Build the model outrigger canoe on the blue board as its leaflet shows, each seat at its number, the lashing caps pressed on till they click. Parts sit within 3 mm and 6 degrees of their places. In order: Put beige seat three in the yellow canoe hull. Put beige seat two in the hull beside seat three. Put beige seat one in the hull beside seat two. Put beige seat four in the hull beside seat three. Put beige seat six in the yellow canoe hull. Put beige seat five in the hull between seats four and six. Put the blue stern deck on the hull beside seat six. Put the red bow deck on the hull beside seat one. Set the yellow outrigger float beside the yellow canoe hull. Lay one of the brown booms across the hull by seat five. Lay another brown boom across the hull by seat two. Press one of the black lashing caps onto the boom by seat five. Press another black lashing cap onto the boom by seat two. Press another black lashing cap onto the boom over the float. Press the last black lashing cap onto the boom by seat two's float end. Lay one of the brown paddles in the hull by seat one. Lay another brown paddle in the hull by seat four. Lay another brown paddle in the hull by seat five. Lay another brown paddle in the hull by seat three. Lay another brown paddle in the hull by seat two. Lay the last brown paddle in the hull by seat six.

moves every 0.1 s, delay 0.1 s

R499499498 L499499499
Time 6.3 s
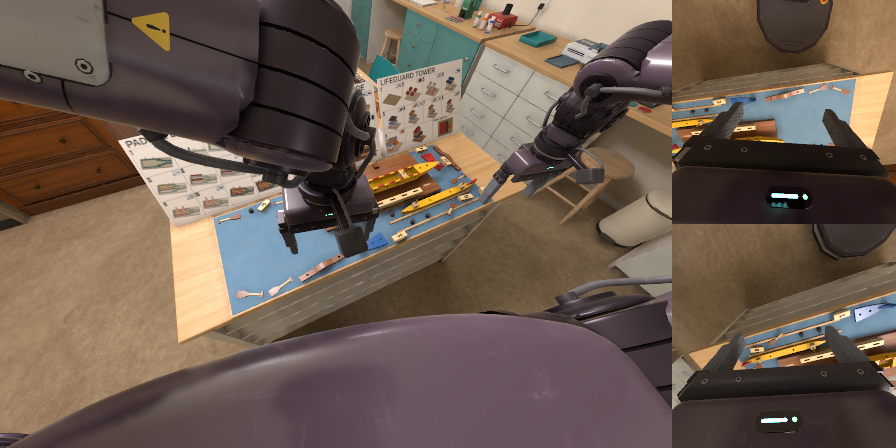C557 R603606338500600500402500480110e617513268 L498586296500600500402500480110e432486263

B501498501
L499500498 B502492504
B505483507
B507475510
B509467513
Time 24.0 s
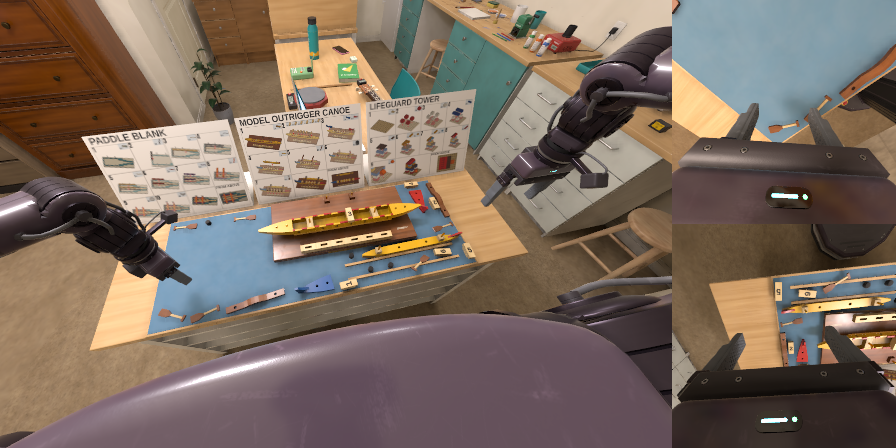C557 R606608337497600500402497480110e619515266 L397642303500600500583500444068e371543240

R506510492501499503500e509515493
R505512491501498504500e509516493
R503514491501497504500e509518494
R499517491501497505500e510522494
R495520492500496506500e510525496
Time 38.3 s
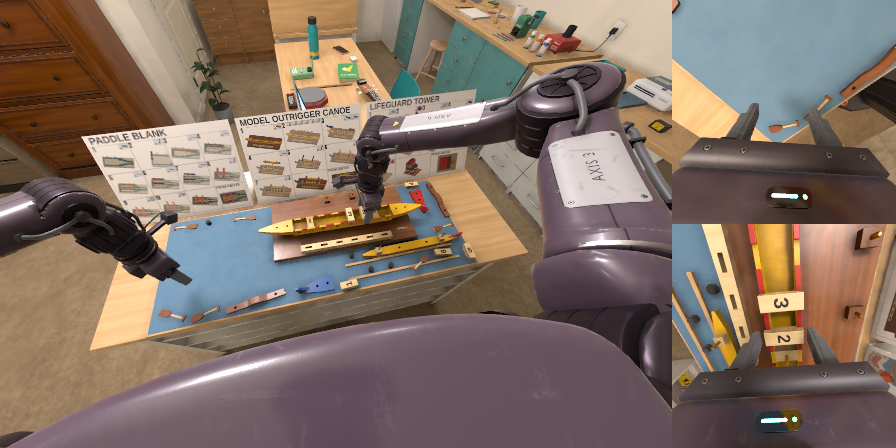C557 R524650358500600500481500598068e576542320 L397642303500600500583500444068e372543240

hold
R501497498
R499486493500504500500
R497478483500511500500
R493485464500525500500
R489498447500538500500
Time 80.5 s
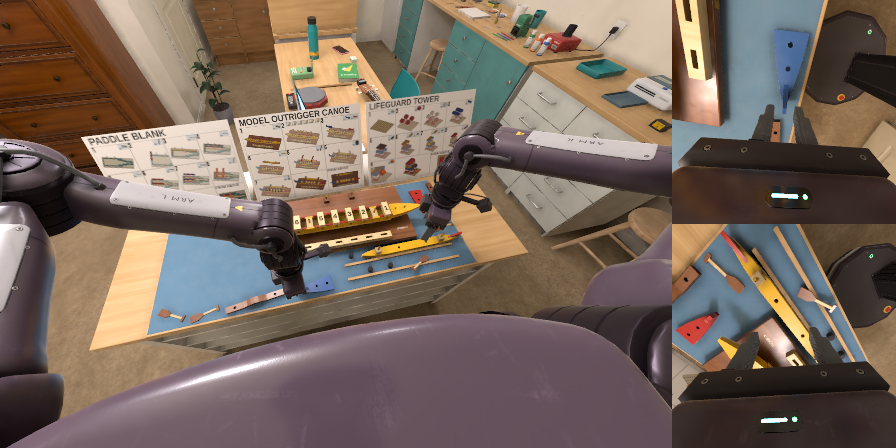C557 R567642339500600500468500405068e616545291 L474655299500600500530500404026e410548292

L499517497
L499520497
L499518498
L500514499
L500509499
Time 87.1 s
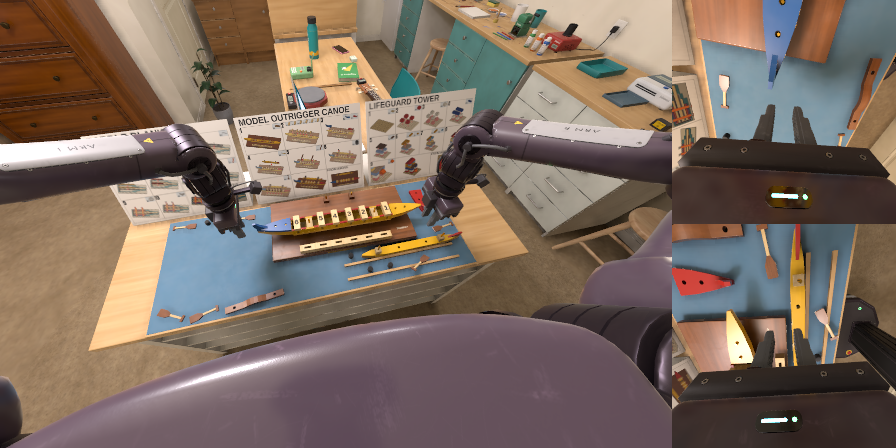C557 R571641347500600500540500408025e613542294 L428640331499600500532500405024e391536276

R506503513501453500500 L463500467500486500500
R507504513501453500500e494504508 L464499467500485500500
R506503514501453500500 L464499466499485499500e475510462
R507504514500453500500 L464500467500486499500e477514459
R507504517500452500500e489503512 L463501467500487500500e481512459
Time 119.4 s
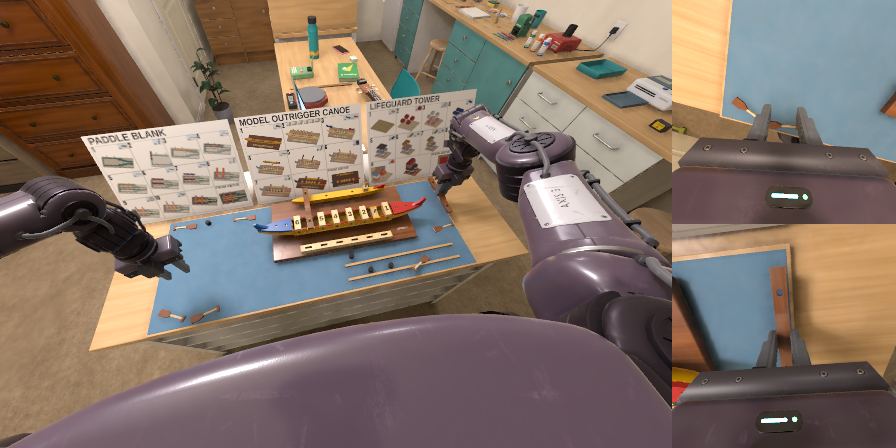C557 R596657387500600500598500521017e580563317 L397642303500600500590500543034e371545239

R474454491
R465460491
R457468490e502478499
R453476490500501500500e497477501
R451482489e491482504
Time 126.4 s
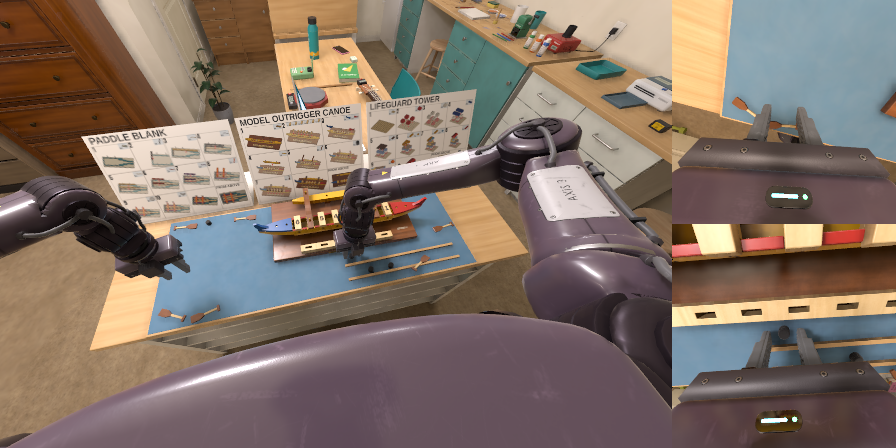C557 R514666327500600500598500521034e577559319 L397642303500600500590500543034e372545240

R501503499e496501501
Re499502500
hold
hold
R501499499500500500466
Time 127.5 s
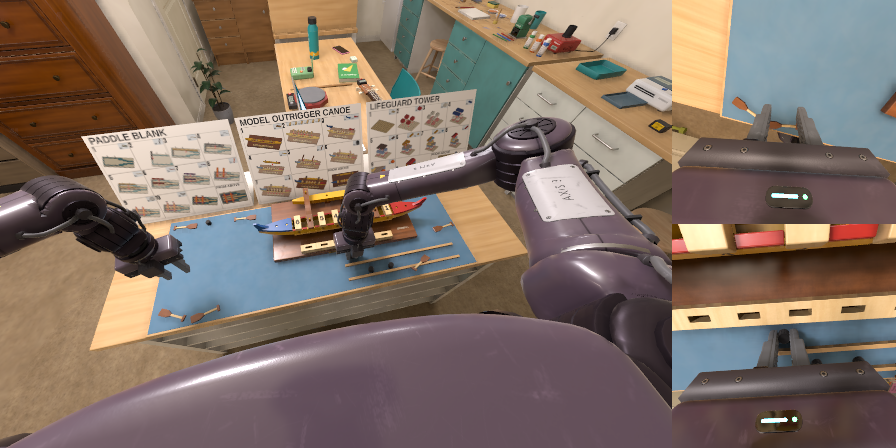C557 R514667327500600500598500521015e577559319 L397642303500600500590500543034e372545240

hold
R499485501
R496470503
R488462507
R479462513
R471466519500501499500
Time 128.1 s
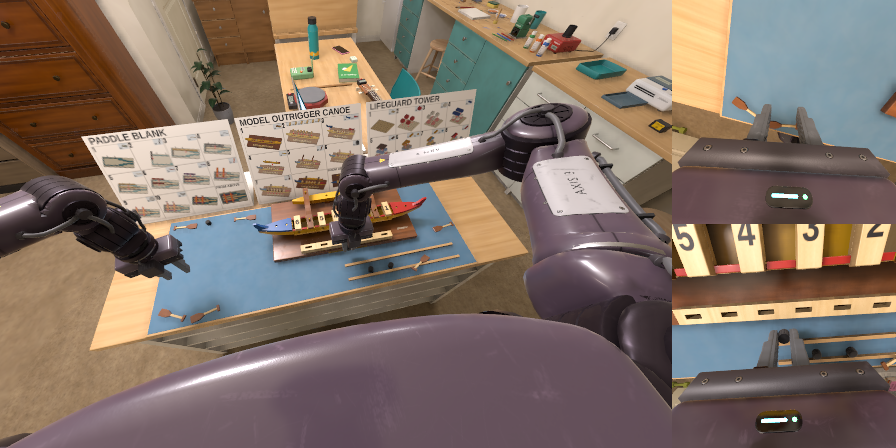C557 R509654330500600500598500522015e576554320 L397642304500600500590500543034e371545240

R466472522e465481508
R464476523500501500500e459478505
R463479524 Le500500502
R463482524
R465488523e457493498
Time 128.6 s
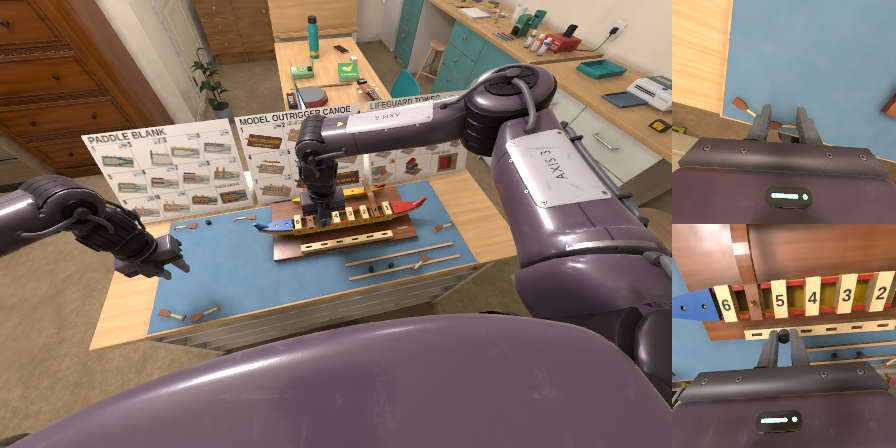C557 R490640343500600500598500520015e558544323 L398642303500600500590500544034e372545240

R476500516e466499497
R487508509501501501500e477504497
R496510503e490506499
R500505501
R502501500
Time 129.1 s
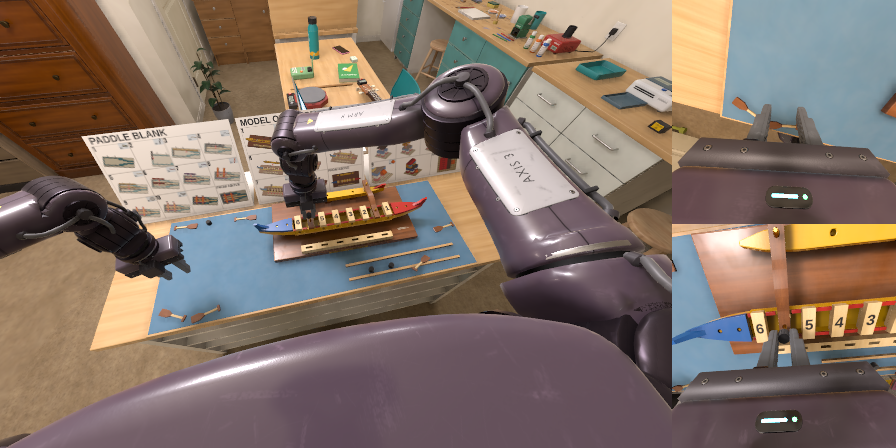C557 R480642350500600500598500519015e544544322 L398642303500600500590500543034e372545240

R502501498
hold
hold
R501501499
R502503499
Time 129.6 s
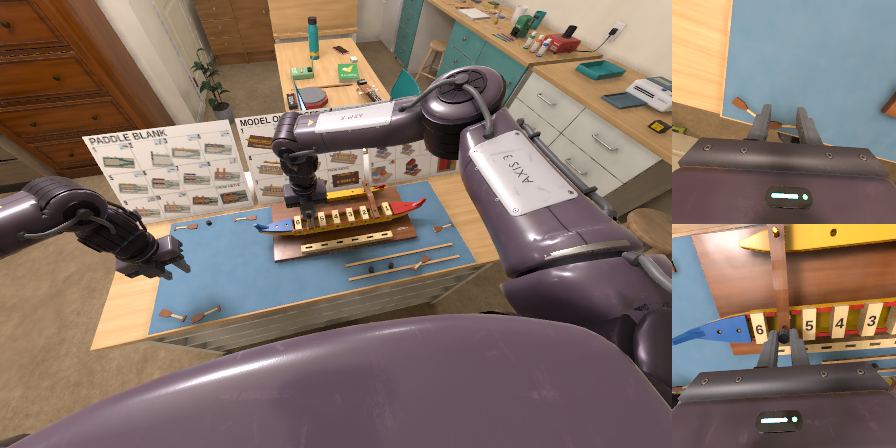C557 R480643349500600500598500519015e544544322 L398642303500600500590500543034e372545240

R502504499
R502503499
R501504499
R501505499
R501506499
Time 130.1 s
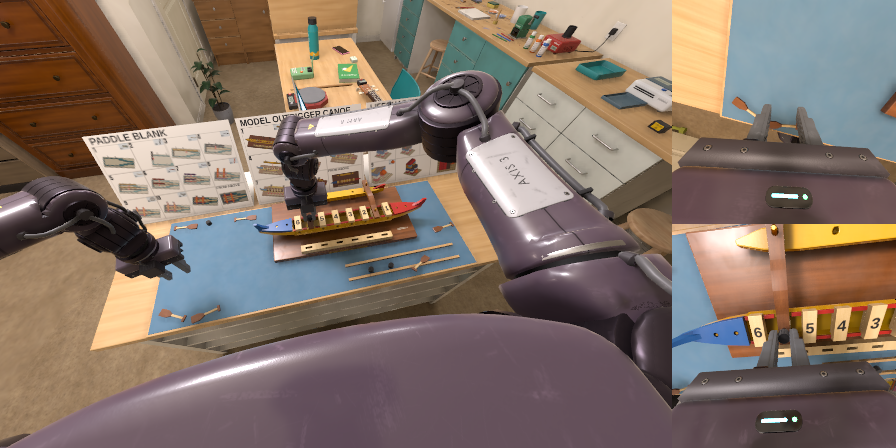C557 R480646349500600500598500519015e543546322 L398642303500600500590500543034e372545240

R501506499
R501507499
R501507499
R501506499
R501505499
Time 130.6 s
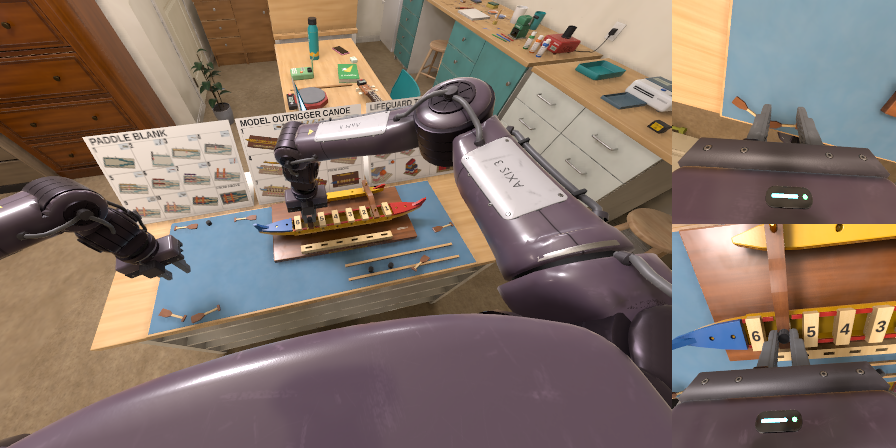C557 R480648350500600500598500519015e542547322 L398642304500600500590500544034e372545241

R501502499
R501499499
R501497499500500500500
R501496499
hold
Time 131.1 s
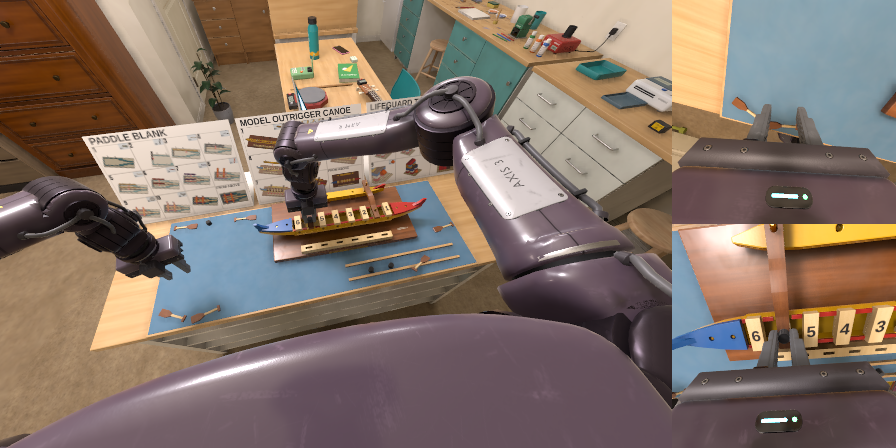C557 R480648349500600500598500519015e543547322 L398642303500600500590500543034e372545240

hold
R501496499500500500519
hold
hold
hold
hold
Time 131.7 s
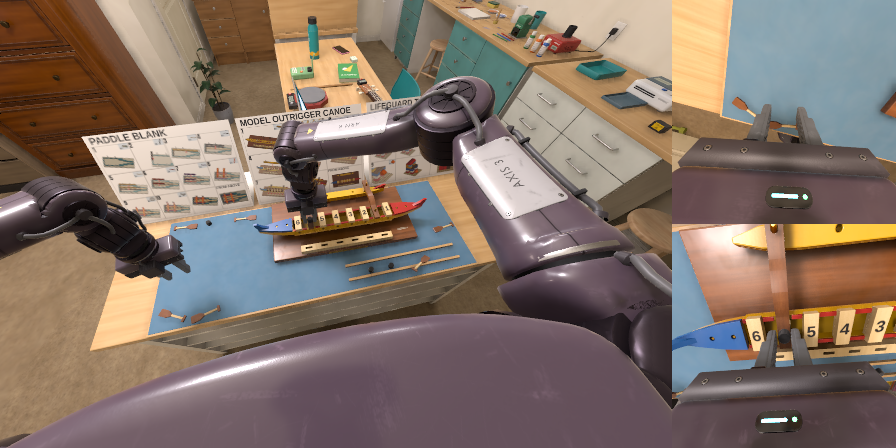C557 R480647350500600500598500519033e542546322 L398642303500600500590500543034e372545240

hold
R505497496
R511491492
R521492486
R532500479
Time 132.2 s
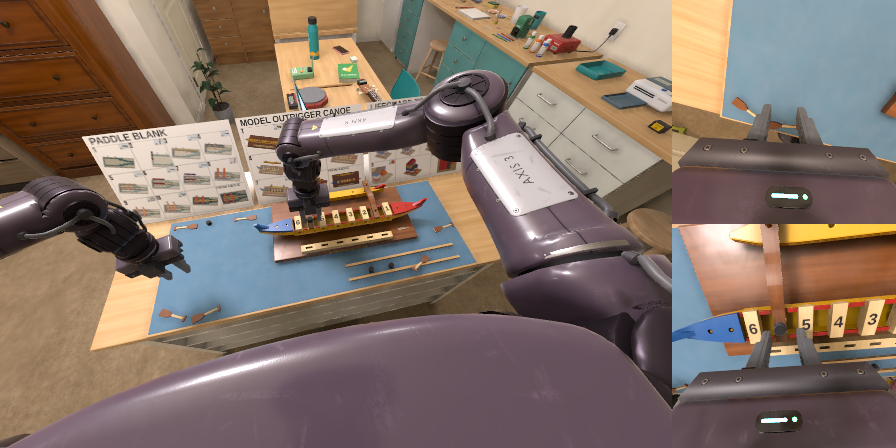C557 R483645347500600500598500519034e546545322 L398642303500600500590500543034e372545240

R539506474500499500500
R541508473
R540509473
R540510473500499500500
R540509473
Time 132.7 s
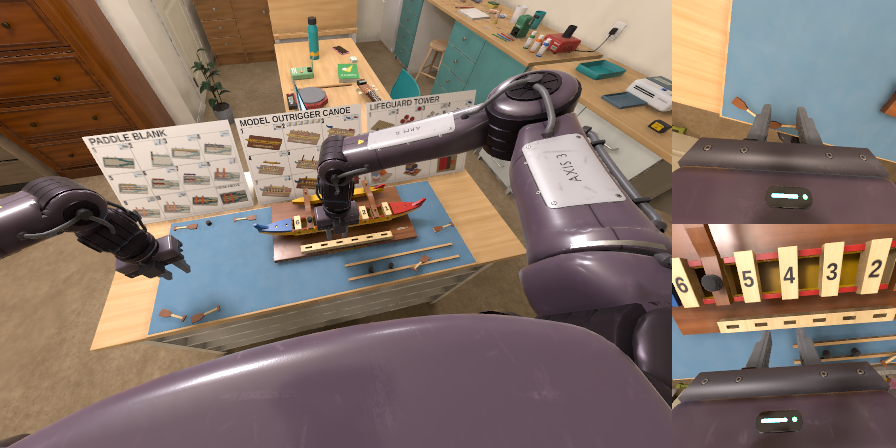C557 R503648334500600501598500520034e566545322 L397642303500600500590500543034e372545240

R540508472e533499491
R539510473499499500500
R538512474
R531515479
R521518486
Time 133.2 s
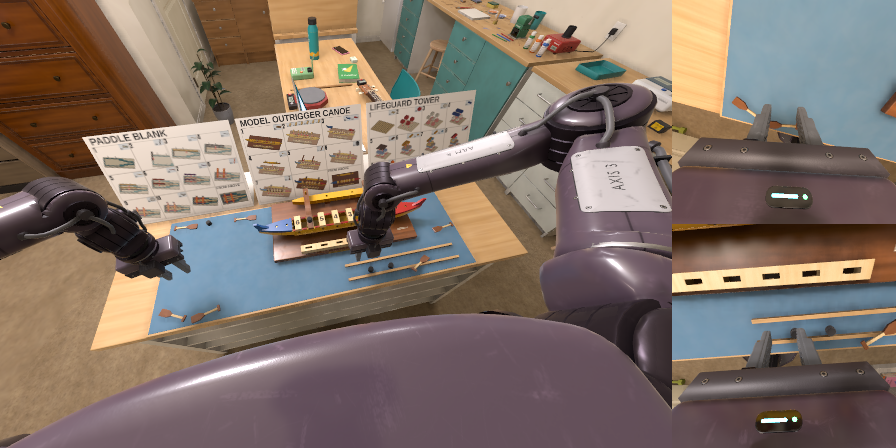C557 R525655319500600500598500522034e588547316 L397642304500600500590500544034e371545240

R511515493
R504507497
hold
hold
hold
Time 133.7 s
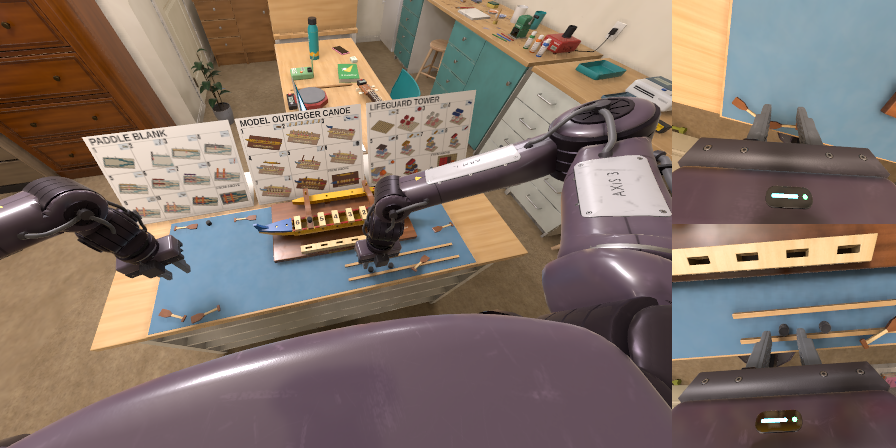C557 R528660317500600500598500522034e590549315 L397642304500600500590500543034e372545240

R500506500
R500512500
R500514499
R500513499
R501511499
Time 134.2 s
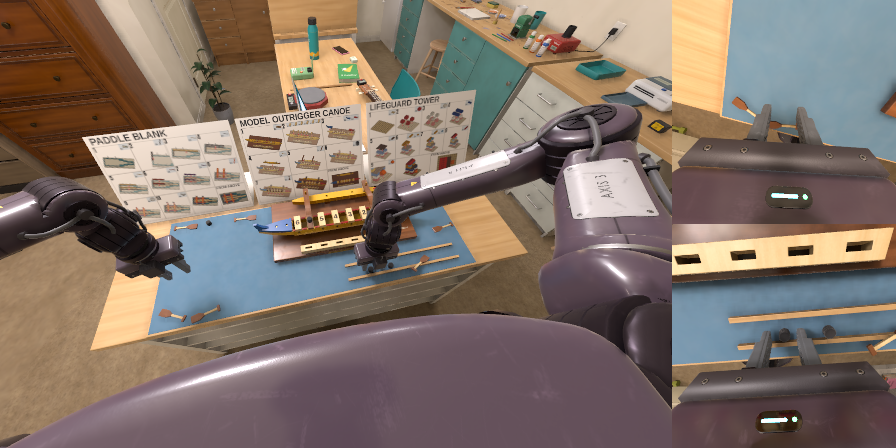C557 R528665317500600500598500522034e588551315 L397642304500600500590500544034e372545240

R501507498
R501503499
hold
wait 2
R501499500500500500466
hold
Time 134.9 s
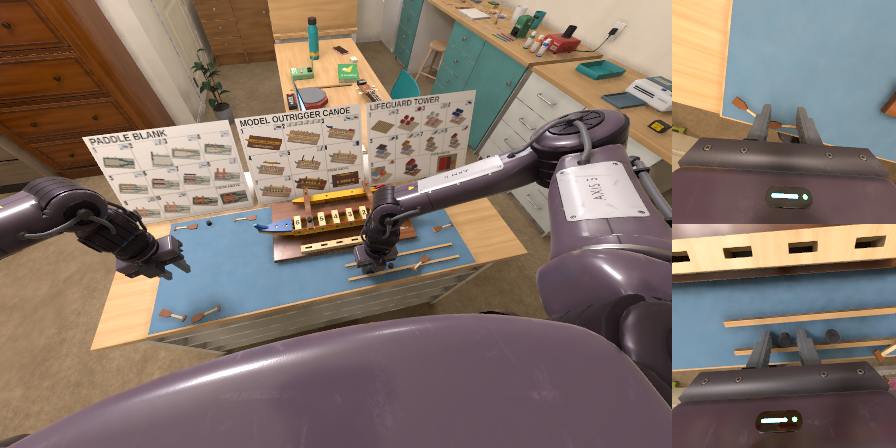C557 R528667317500600500598500522034e588554316 L397642304500600500590500544034e372545240

hold
hold
hold
hold
hold
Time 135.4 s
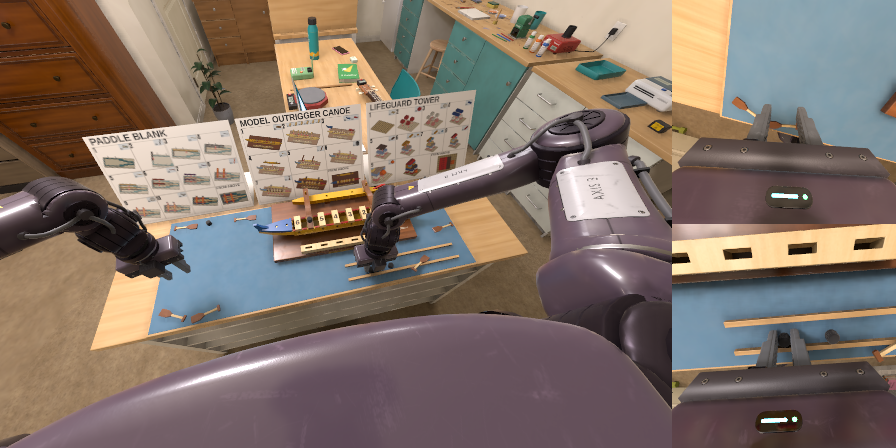C557 R528667317500600500598500522015e588553316 L397642304500600500590500544034e372545240

hold
hold
R501500499
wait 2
R501485503
R502471509
R503466522e507479496
R505468534500501500500e502480498
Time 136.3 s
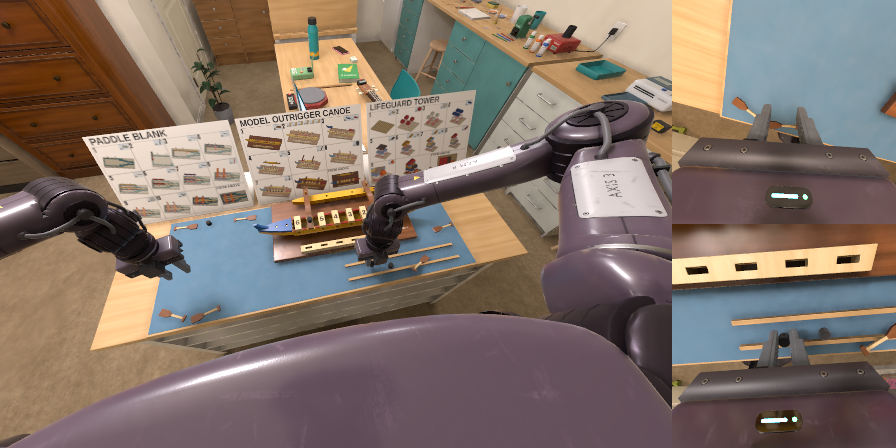C557 R528658322500600500598500522015e590548315 L397643304500600500590500544034e372545240

R505472542e500482499
R505475544e496486501
R505475545500501500500e494487502
R506477545
R507479545
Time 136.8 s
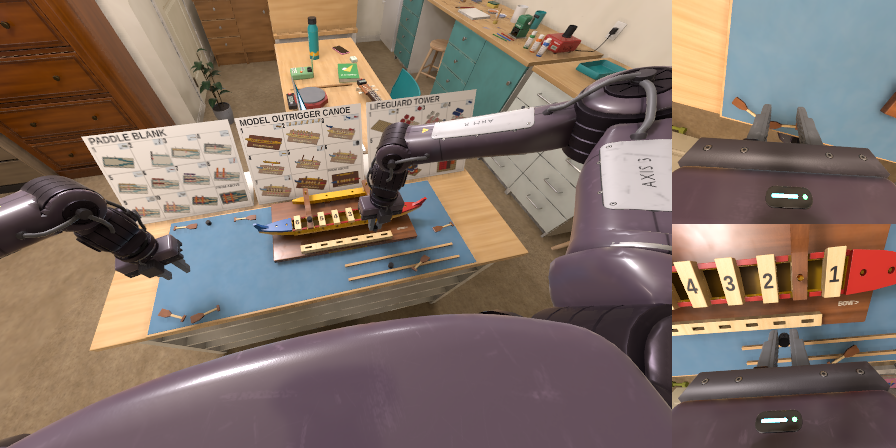C557 R531643347500600499598500520015e589539314 L397642303500600500590500543034e372545240

R505482543501500500500
R504495530
R503507517
R502509506
R501505501
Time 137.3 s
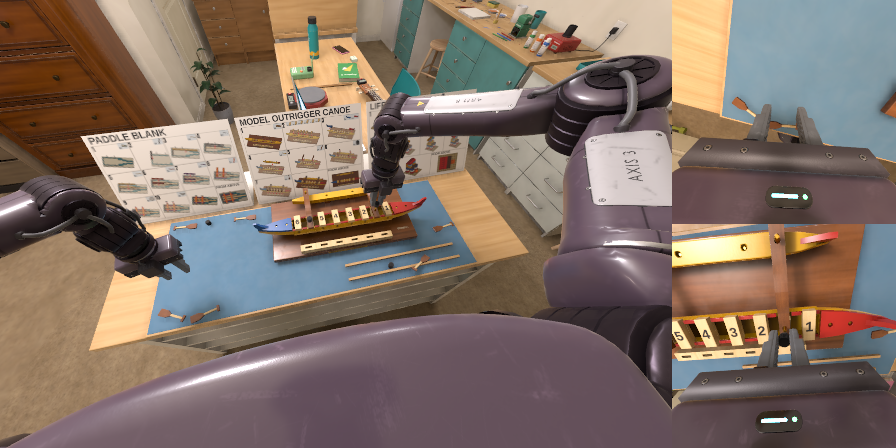C557 R533641361500600500598500520015e583539317 L397642303500600500590500543034e372545240

R501502499
R501501498500501500500
hold
hold
R501501499
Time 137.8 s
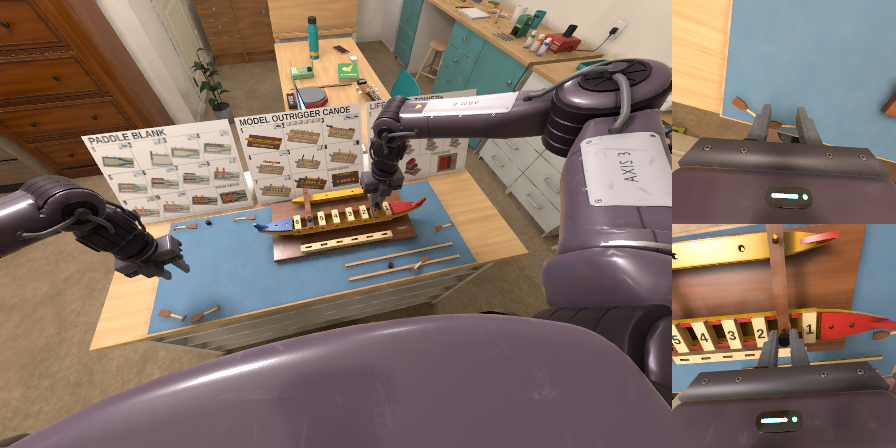C557 R533642361500600500598500519015e583540317 L397642303500600500590500544034e372545240

R501503499
R501503499
R501503499
R501504499
R501505499
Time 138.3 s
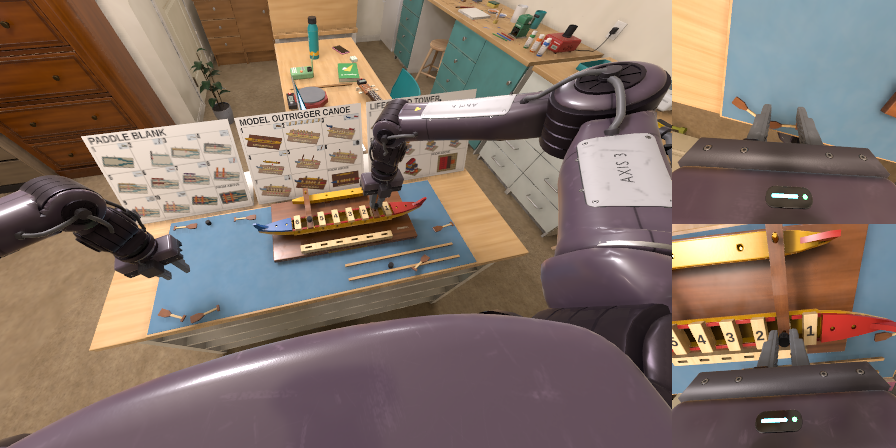C557 R533644361500600500598500519015e583541317 L397642303500600500590500543034e372545240

R501506500
R501507499
R501507499
R501507499
R501506499
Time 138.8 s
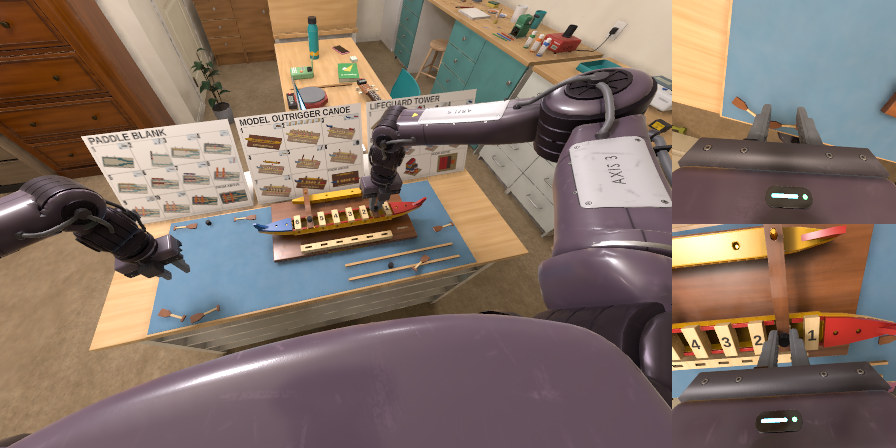C557 R533647362500600500598500519015e582542318 L397642304500600500590500543034e372545240

R501505499
R501502499
R501499499
R501498499
R501496499
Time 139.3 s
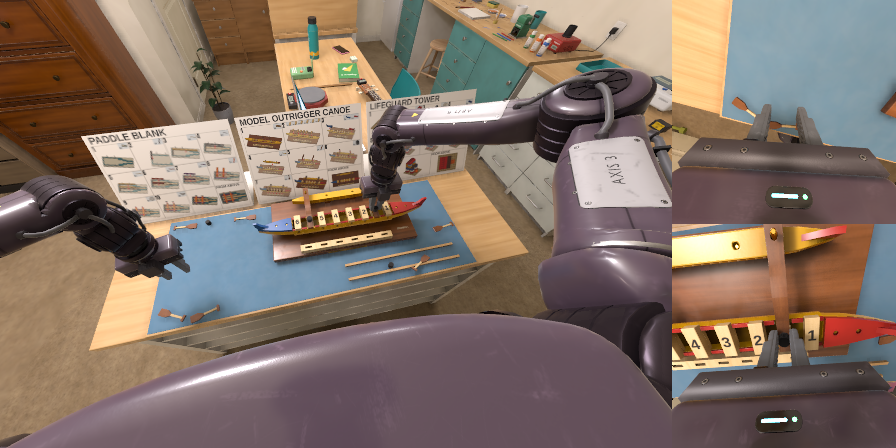C557 R533647361500600500598500519015e582542318 L397642303500600500590500543034e372545240

hold
hold
R501496499500500500510
R501496499500500500509
hold
hold
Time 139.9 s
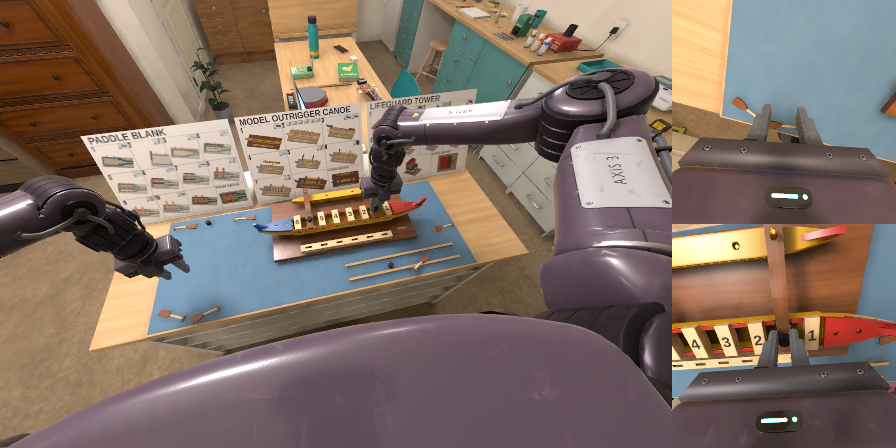C557 R533647361500600500598500519022e583542317 L397642303500600500590500543034e372545239

hold
hold
R504495497 L500499507
R509485493500501500500e507490496 L497497518501501500500
R520483487500504500500 L495499532503503501500
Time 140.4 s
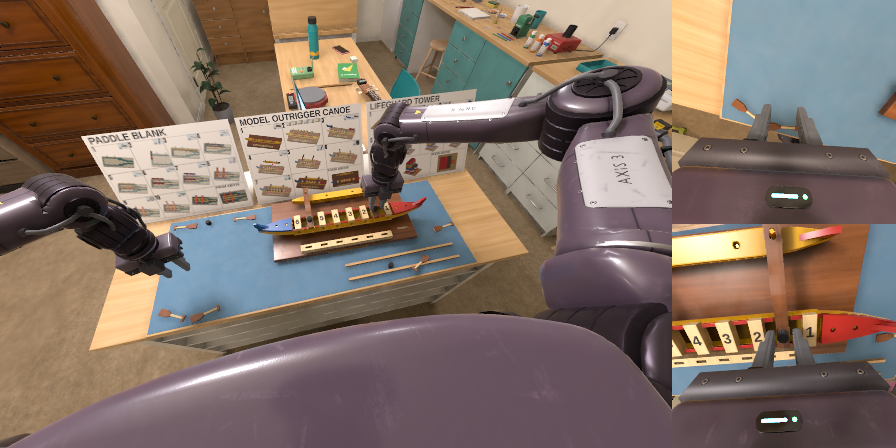C557 R534644361500600500598500519024e583541317 L397642306500600500590500543034e372545241

R533490479500507500500 L494506543505505501500
R542497474500509500500 L493511550506506501500e514499538
R544499472500510500500 L492512552506507502500
R542500472500510500500 L492510553507508503500
R541500473500509500500 L492511552507508503500
